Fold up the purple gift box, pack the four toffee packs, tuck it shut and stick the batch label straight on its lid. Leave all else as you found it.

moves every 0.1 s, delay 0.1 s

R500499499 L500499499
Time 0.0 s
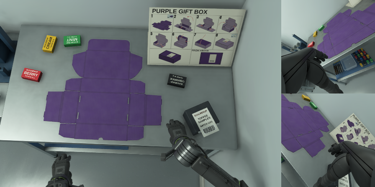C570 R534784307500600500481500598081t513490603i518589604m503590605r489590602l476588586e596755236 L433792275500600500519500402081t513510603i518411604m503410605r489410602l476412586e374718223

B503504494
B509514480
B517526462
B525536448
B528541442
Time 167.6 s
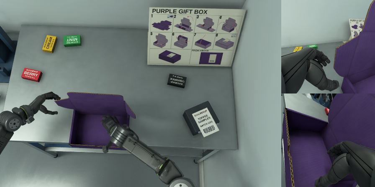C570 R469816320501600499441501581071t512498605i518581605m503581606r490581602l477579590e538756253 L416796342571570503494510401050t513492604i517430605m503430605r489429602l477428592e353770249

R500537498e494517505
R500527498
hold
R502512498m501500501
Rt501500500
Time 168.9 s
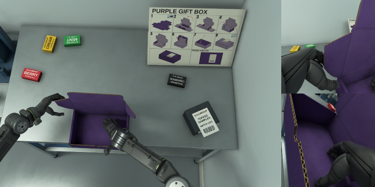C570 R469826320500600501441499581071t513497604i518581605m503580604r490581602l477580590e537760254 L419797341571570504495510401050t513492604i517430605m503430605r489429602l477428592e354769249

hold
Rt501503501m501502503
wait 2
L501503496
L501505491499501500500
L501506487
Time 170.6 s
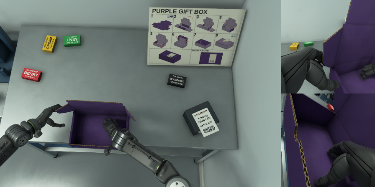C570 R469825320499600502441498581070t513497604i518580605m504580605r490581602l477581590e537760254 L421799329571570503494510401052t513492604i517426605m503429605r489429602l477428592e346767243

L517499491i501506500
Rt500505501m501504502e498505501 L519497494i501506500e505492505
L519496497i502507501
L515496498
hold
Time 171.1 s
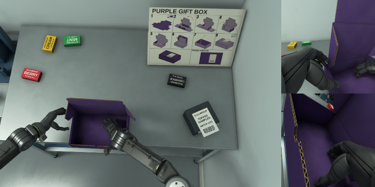C570 R469825320500600501442499581070t513497604i518580605m503580605r490581602l477581590e537760254 L427799326571570503495510401050t513492604i517429605m503430605r489429602l477428592e347764244

L506499500
Rm501504502
hold
Li501501499
L500500502t500497500i500504499m500503500r500503500l500501500
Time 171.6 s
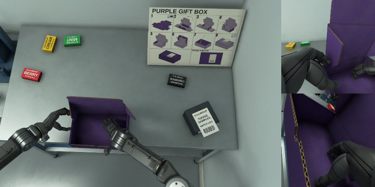C570 R469825320500600502441499581070t513498605i518580605m503580605r490581602l477581590e537760254 L428798325571570503494510401048t513492604i518433606m503430605r489429602l477428592e348764244

Rt500505501 L487498507t500496500i500503499m500501500r500505500l500505500
L472494514t501486499i499507500m500503500
L462485520501500502500t502476495i500512498m500506499
L463475523502499505500t502475494i500512498m500508499
L484466523504498511500t499508501i500494501m500501501
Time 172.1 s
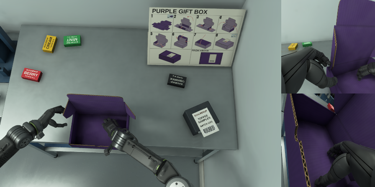C570 R469825320500600501441499581070t513498605i518580605m503581605r490581602l477581589e537760254 L420795329571571503494510401023t514474602i518443604m503435604r490434602l477433592e346765243

Rm500504501 L510459522505498516500i500489502m500498501e523467518
Rt500504500 L530452520505499521500
L540447518504499523500
Rt501504500 L542443516503500524500
L543442515502500524500
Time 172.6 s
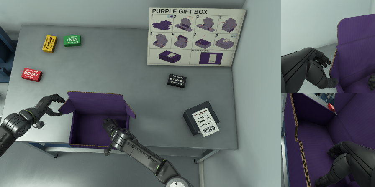C570 R469825320500600501441499581070t512498604i518580605m503581605r490581602l477581589e537760254 L425779337553585507492513401040t512486604i518435605m503434605r489434602l477433592e359751251

L543441515501500524500
L543442515501500524500e577456516
L543444515501500524500
Rm501504502 L542451513501501523500
L534475509501501519500
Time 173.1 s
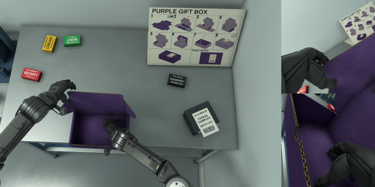C570 R469825320500600501441499581070t513498604i518580605m503581605r490581602l477581589e537760254 L440757343524597508488511401040t512487604i518434605m503434605r489434602l477433592e388736258

L524502505501500513500
L512523502
L504530501
L500525501
Rm500503501
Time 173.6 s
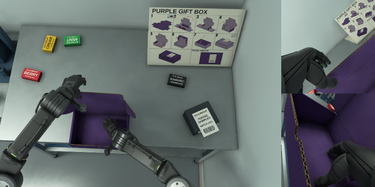C570 R469825320500600502441498581070t513498604i518580605m504581605r490581602l477581589e537760254 L447759345509599509486510401040t512487604i518434605m503434605r489434602l477433592e396736259

Rt500504501
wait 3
Rt500503501
Rm500503502
L499501501
hold
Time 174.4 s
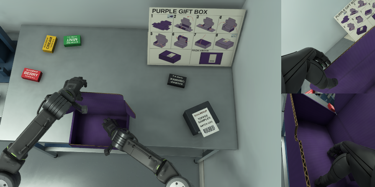C570 R469825320500600501441499581070t513498605i518580605m503581605r490581602l477581589e537760254 L447761345509599509486510402040t512487604i518434605m503434605r489434602l477433592e395737259

L499501501
Rt500503500m500503501 L499501501
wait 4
Lt500494500i500505500m500505500r500505500l500503500
hold
Li500505500m500505500r500505500
Lt500496500i500505500m500505500r500505500l500503500
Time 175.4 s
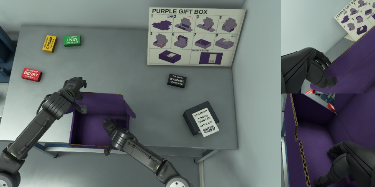C570 R469825320500600501441499581070t513498605i518580605m503581605r490581602l477581589e537760254 L447761345509599509486510402031t512482604i518439605m503438605r490438602l477435592e395737259

Lt500496500i500505500m500505500r500505500
Lt500496500i500506500m500505500r500505500l500503500
Lt500496500i500506500m500505500r500505500l500503500
Rm501502502 Lt500496500i500506500m500505500r500505500
Lt500496500i500506500m500505500r500505500l500503500
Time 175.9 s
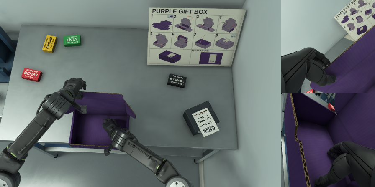C570 R469825320500600501441499581070t513498605i518580605m503581605r490581602l477581589e537760254 L447761345509599509486510402019t513477605i518447606m503446605r490445602l477439592e395737259

Lt500495500i500506500m500505500r500505500l500504500
Rt500503500 Lt500495500i500506500m500505500r500505500l500504500
Lt500495500i500506500m500505500r500505500l500505500
Lt500494500i500506500m500506500r500505500l500506500
Rm500502502 Lt500499500m500506500r500505500l500506499
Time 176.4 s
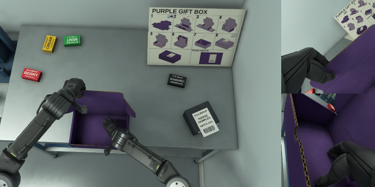C570 R469825320500600501441499581070t513498604i518580605m504581605r490581602l477581589e537760254 L447761345509599509486510402005t512472605i518455606m503453606r489453602l477445592e395737259

Lt501492497i500505498m500501499r500507500l500509499
Lt503479491i499510495m500503497l500511500
Rt499503501 Lt505467482i498515492m501505495
Lt505466481i498516491m501506496
Li498518490m500506497r501505497l500503499
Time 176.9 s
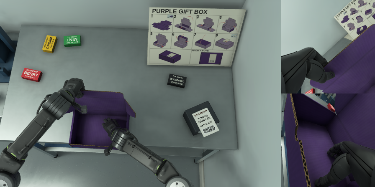C570 R469825320500600502441498581070t513498604i518580605m503581605r490581602l477581589e537760254 L446761345509599509486510401000t513468604i518458605m504458603r489459603l477458592e395737259

Lt504469483i497520490m500507497r502507497l501502499
Ll501502499
Lr501506497
hold
hold
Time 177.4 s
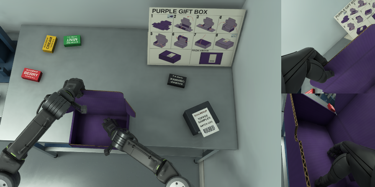C570 R469825320500600501441499581070t513498605i518580605m503581605r490581602l477581589e537760254 L446761345509599509486510402000t513468604i518458605m504459604r489460603l477459592e395737259

hold
L500500496507500500500
L499500491515500499500e468488490
L499501487521500499500
L499502486523500498500
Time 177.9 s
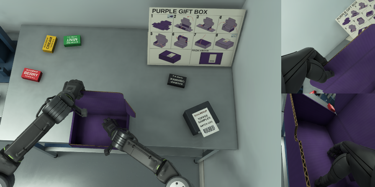C570 R469825320499600501441499581070t513498605i518580605m503580605r490581602l477581589e537760254 L446761344509598518486519403000t513468604i518458605m504459604r489460602l477459592e391736258

L499503488524500498500
Rt500503500 L499504491524500498500
L499506493524500498500
L500507494524500498500
L500509495524500498500
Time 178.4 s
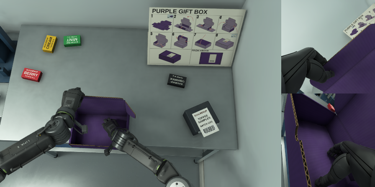C570 R469825320500600502441498581070t513499604i518580605m503581605r490581602l477581589e537760254 L446761340511585551487552416000t513469604i518458605m504459603r489460602l477459592e377733253

L500510496525500498500t503468482r502506497l502502499e486519504
L500511497525500497500e488523506
L500512497526500497500
Rm501501501 L500512498526500497500
L500512500525500497500
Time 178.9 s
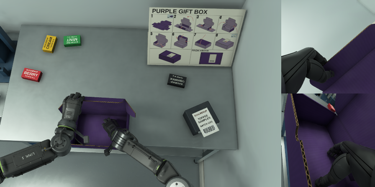C570 R469825320500600502441498581070t512499604i518580605m503581605r490581602l477581589e537760254 L446763338514564576488577437000t513468604i518458605m504459604r489460602l477459592e372741255

L500514506524500498500
Rt500502501 L501515514523500498500e507532512
L502518525521499498500e515533514
L503521535519499498500e524533516
Rm501501502 L503525541517499498500e527535515
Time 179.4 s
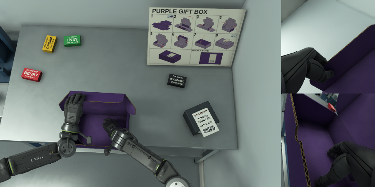C570 R469825320500600501441499581070t512498605i518580605m503581605r490581602l477581589e537760255 L446766344515538591491592463000t513468604i518458605m504458604r489460602l477459592e374753259

L503529543516499498500t503469483m500507495r502507496l502502499e533537515
L503533542515499498500
L503534538514499498500
L503527528
Rt500502500
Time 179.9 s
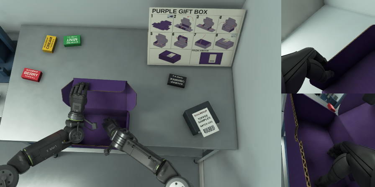C570 R469825320500600501441499581070t512498605i518580605m503581605r490581602l477581589e537760254 L447776359515520597493598481000t513468604i518458605m504458603r490460602l478458592e386767264

hold
hold
hold
hold
L500494496494499500500t502476489i498514493m500506497r501505497l501501499
L500486490487500501500t501491497i499505498m500502499r500502499l500501500
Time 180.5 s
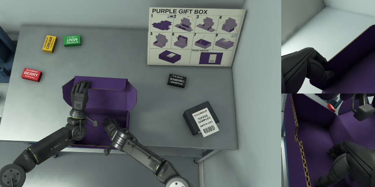C570 R469825320500600502441499581070t512498604i518580605m503581605r490581602l477581589e537760254 L447778360515518597493598483000t512468604i518458605m504458603r490460602l477458592e388768265

L499480484481500502500t500501500i500499500m500499500r500499500l500499500e476467494
Rm501502501 L500478482478500502500t500501500i500499500m500499500r500499500l500499500e476462491
Rt500502500 L500480483477500502500t500502500i500499500m500498500r500498500l500498500e481460490
L500482485477500502500t500502500i500499500m500498500r500498500l500498500
L500484487477501502500t500506500i500491501m500494500r500497499l501494500
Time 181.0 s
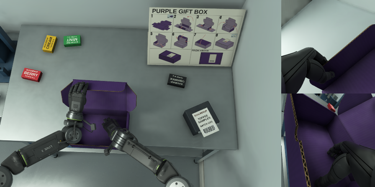C570 R469825320500600501441499581070t513498604i518580605m503581605r490581602l477581589e537760254 L447771354515542590491591459002t512470604i518455606m505456604r490457603l477456592e379754261

Rm501501502 L499484487477501502500t500511500i500489499m500488501r500488500l500486500
L499484485479501502500t500516500i500483499m499486501r500484500l500483500
L499483482482501502500t500514500i500485499m499484501r500482500l499486500
Rt500503501 L499484479490501502500t500507500l500490500
L499486478497500501500r500493500l500493499e491482490
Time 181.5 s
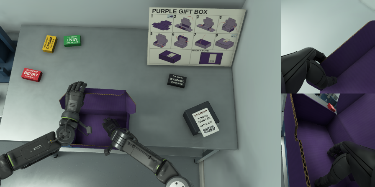C570 R469825320500600501441499581070t513498604i518580605m504581605r490581602l477581589e537760254 L447765348514565575488576436037t512487604i518437605m504438605r490439602l477438592e376742257

L498491484
Rm501501502 L499496491501500500500
Ll500499500
hold
hold
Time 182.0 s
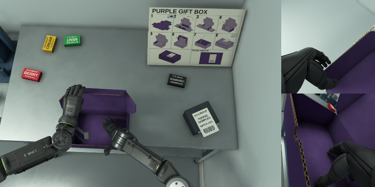C570 R469825320500600501441499581070t513498605i518580605m504581605r490581602l477581589e537760254 L446762342514566574488576436041t512487604i518434605m504434605r490434602l477432591e374739255

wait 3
L500501501
hold
Rm500501502
L500501501
hold
Rt499503500
hold
R501511499 L500499499
R499503501499502499500 L499491489501500500500
R497496504499505499500 L496483477
R493494504500511500500 L487483466498503502500e475485481
